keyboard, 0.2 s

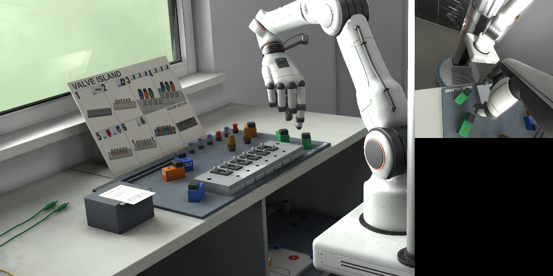R 209 550 1937, 3 100 1, 21 0 -98, 43, tips 21 22 176, 22 111 178, 9 62 106, -14 57 93, -30 55 85. Base. Camera 656, -2 29 96, 100 8 0

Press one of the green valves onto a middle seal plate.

> d19 f2 w12 k1 e10 j1
